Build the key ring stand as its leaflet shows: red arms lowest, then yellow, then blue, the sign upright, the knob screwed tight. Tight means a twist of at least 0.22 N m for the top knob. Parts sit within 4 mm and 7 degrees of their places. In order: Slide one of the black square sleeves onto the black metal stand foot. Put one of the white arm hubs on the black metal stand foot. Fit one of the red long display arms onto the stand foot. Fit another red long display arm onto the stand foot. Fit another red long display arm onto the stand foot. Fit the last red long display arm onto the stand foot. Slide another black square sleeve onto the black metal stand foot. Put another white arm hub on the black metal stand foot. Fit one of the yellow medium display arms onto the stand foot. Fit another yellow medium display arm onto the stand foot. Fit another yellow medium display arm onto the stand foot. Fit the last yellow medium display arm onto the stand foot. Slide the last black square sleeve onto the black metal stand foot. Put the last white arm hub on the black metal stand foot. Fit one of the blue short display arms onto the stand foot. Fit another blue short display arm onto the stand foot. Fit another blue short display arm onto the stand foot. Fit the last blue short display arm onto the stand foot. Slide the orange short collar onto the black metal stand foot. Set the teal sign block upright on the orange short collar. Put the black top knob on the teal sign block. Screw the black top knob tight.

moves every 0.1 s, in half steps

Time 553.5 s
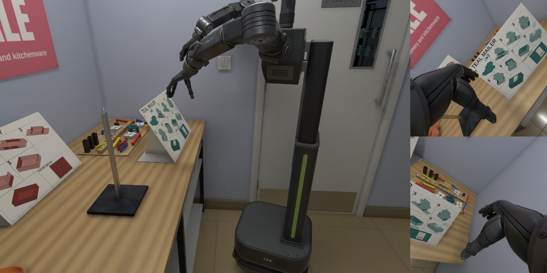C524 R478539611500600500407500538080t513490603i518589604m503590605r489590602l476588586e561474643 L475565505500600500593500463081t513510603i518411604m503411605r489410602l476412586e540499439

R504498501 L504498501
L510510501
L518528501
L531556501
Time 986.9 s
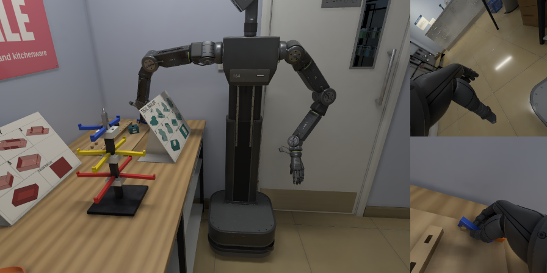C524 R391641645461591513531500595008t513527605i518549605m503548606r492534555l482533550e430538592 L622694542500600500508500600081t513510603i518411604m503410605r489410602l476412586e661585575

Rt501509497i499493498
Rt501511496i499492497m501495497
Rt501513495
hold
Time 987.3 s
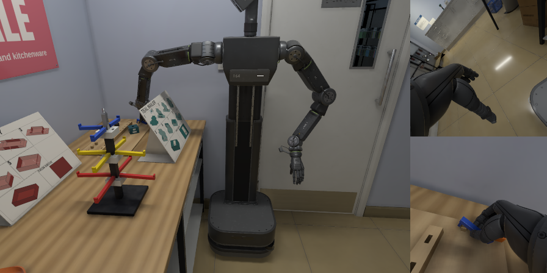C524 R391641645461591513531500595007t513527604i517548605m504547605r492534555l482533550e430538592 L622694542500600500508500600081t513510603i518411604m503410605r489410602l476412586e661585575

hold
hold
hold
hold
R502490500e500490498 L502492500
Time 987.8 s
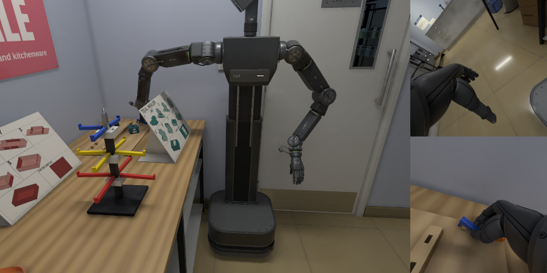C524 R391641645461591513531500595007t513528604i517548605m504547605r492534555l482533550e430538592 L622693542500600500508500600081t513510603i518411604m503410605r489410602l476412586e661585575

R502474500e500476500 L502476500e502478500
R502456498e500458498 L502458500e504458500
R502438500e498442492 L502442498e506444500
R502432500e498438490 L500434498e506438500
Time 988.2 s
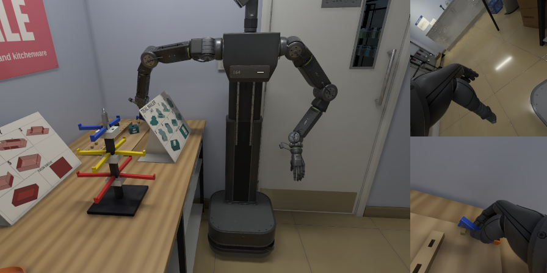C524 R391634645461591512531500595007t513528604i517548605m504547605r492534555l482533550e429533591 L622687542500600500508500600081t513510603i518411604m503410605r489410602l476412586e661580575

R502430500e498436490 L500432498e506436500
R502436500e500438496 L500438500e502440500
R500440500e500442500 L502442500e500442500
R502442500e500444502 L502444500e498444500
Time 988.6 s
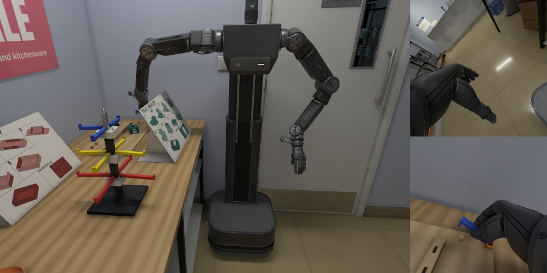C524 R391624645461591513531500595007t513528604i517548605m504547605r492534555l482533550e429523590 L622676542500600500508500600081t513510603i518411604m503410605r489410602l476412586e662570575

R502450498e502448510 L502452500e494448500
R502464500e504462514 L502468500e490462500
hold
R502492500
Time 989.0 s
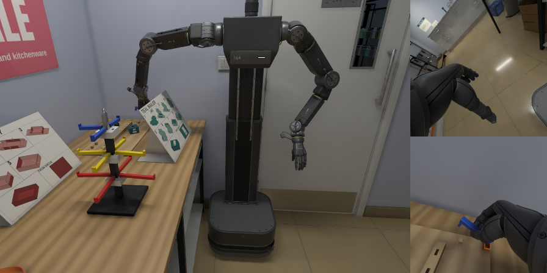C524 R391619645461591513531500595007t513528604i517548605m504547605r492534555l482533550e430516591 L622671542500600500508500600081t513510603i518411604m503410605r489410602l476412586e661563575

hold
hold
R502496496
R502498480500504502500
R500496460498506502500
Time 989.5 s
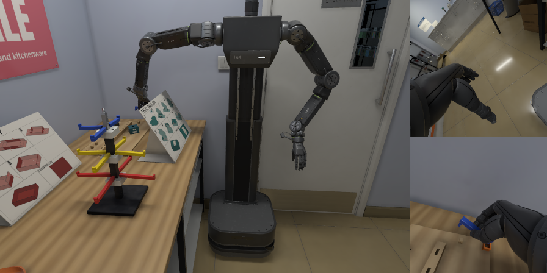C524 R391619645461591513531500595007t513528604i517548605m504547605r492534555l482533550e430516591 L622671542500600500508500600081t513510603i518411604m503410605r489410602l476412586e661563575

R500492432498510504500
R500484410500512506500
R500470392502514508500e490460440
R503456382504514508500e494450436 Le498498500
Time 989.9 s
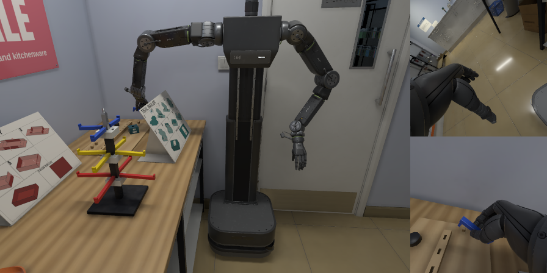C524 R390617632459590515537502593007t513528604i517548605m504547605r492534555l482533550e428512584 L622671542500600500508500600081t513510603i518411604m503410605r489410602l476412586e661563576

R507440382506514508500e498440430
R511424388508514508500e502430424 L500500500
R516410398512514506500
R524400406514512504500
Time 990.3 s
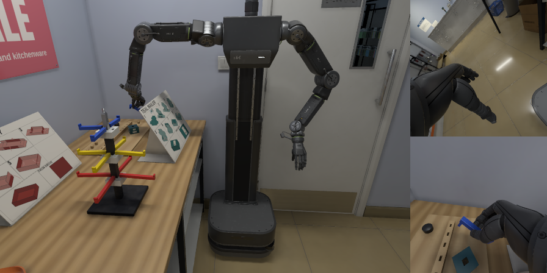C524 R391606614456587522544500590007t513528604i517548605m504547605r492534555l482533550e428501572 L622671542500600500508500600081t513510603i518411604m503410605r489410602l476412586e661563576

R530392418516512500500
R538388428518512500500
R542388442520512498500
R546394452520512496500e536420448
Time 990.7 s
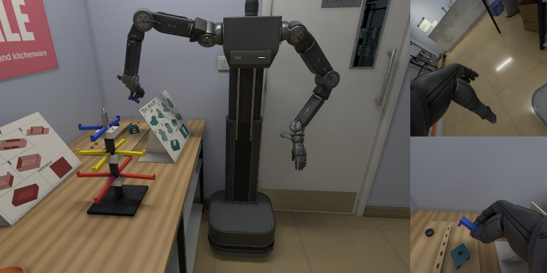C524 R396589602457585532549492587007t513528604i517548605m504547605r492534555l482533550e432487561 L622671542500600500508500600081t513510603i518411604m503410605r489410602l476412586e661563576

R544404464518512496500e534432456
R542418474516510496500
R536434482512508496500
R528450488510506496500
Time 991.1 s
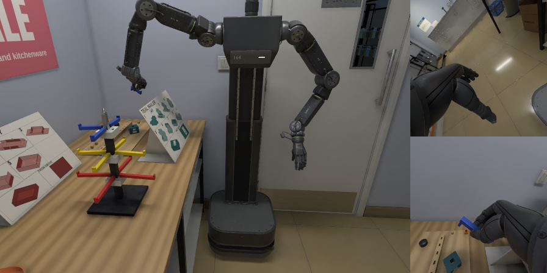C524 R403575597461582542553483583007t513528604i517548605m504547605r492534555l482533550e437477555 L622671542500600500508500600081t513510603i518411604m503410605r489410602l476412586e661563576

R518468494
hold
hold
hold
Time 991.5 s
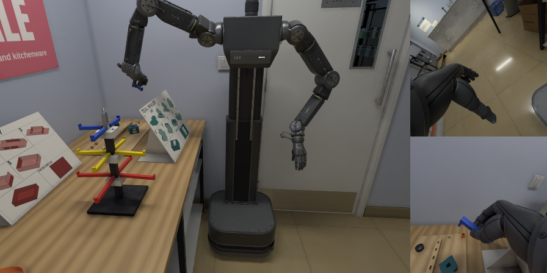C524 R405571596463581544554481582007t513528604i517548605m504547605r492534555l482533550e438474554 L622671542500600500508500600081t513510603i518411604m503410605r489410602l476412586e661563575

hold
hold
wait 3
B502500500
B507500500
